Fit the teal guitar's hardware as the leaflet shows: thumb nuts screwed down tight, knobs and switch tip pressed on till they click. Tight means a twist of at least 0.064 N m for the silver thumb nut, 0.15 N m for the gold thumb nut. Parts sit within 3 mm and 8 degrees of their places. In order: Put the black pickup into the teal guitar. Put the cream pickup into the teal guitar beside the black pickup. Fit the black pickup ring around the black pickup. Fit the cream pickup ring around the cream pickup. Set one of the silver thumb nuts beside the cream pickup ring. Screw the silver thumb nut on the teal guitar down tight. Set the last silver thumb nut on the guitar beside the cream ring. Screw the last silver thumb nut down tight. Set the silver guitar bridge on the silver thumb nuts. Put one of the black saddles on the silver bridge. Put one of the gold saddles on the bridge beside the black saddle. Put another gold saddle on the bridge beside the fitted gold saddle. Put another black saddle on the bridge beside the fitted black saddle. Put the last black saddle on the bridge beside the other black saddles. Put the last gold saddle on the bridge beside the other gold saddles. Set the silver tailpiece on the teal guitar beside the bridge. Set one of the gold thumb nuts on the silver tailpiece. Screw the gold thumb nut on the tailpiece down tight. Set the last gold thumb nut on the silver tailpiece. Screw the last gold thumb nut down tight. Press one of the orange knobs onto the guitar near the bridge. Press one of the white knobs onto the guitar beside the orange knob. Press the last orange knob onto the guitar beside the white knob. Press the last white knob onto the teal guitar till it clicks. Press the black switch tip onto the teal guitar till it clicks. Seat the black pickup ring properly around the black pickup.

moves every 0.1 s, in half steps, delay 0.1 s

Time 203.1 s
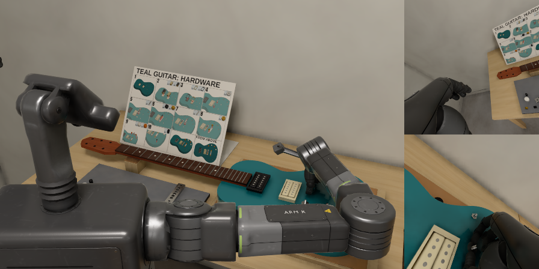C531 R579695491500600500553500585006t517532606i519562608m507545563r490543556l478541551e575637391 L369592478501600501500501400096t515512623i521394624m504394625r487393622l472396602e320601431

R499498498500544500500
hold
hold
hold
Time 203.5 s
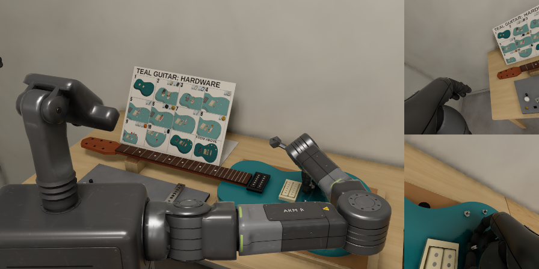C531 R579695491500600500571500570006t516532606i519562608m507545563r490543556l478541551e574639395 L369592478501600501500501400096t515512623i521394624m504394625r487393622l472396602e320601431

Rt503507497i501491496
Rt501502499i500497499
Rt500499500i500501500
Rt500498500
Rt500497500i500502500
Rt500497501i500503500
Rt500495500i499506500m500499502r500499502l500499501
Ri498507500m500499506r500498504l500499503
